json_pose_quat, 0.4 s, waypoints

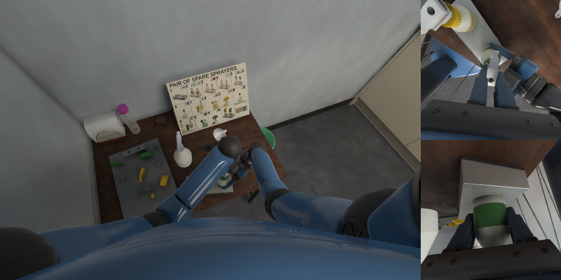R 363 -87 69, -34 69 -63, -89 -45 -1, 56. L 365 -92 196, -1 2 -100, 65 -76 -2, 17. Base. Camera 94 -7 990, 47 -5 -88, -10 -100 0
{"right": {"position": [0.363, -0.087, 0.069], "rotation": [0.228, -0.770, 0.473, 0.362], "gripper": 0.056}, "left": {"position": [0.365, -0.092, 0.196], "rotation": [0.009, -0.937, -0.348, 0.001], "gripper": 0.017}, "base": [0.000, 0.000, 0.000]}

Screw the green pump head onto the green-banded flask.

{"right": {"position": [0.363, -0.086, 0.068], "rotation": [0.202, -0.800, 0.423, 0.374], "gripper": 0.046}, "left": {"position": [0.364, -0.091, 0.194], "rotation": [0.005, -0.995, 0.097, 0.006], "gripper": 0.000}}
